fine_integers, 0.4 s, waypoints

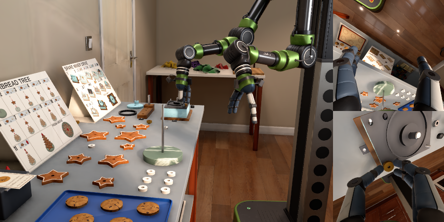R 548 66 940, -11 -29 -95, -34 -89 31, 21, tips 0 -19 146, 12 18 147, -12 18 146. L 336 447 983, 0 0 -100, -39 92 0, 126, tips 0 75 145, 12 -74 147, -12 -74 147. Base. Camera 574 1664 1302, 4 -97 -25, -100 -4 1
54819,6553,94004,27795,-5082,-813,2057,0,-1933,14558,1152,1830,14652,-1151,1839,14641,33632,44664,98286,6184,-30784,32,12610,0,7515,14545,1151,-7406,14655,-1151,-7405,14655,0,0,0

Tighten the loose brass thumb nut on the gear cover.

54220,6490,93951,26479,10376,1567,2064,0,-1884,14518,1152,1851,14665,-1151,1795,14643,33601,44667,98294,6186,-30791,15,12610,0,7519,14542,1151,-7410,14652,-1152,-7410,14652,-2,-13,-2
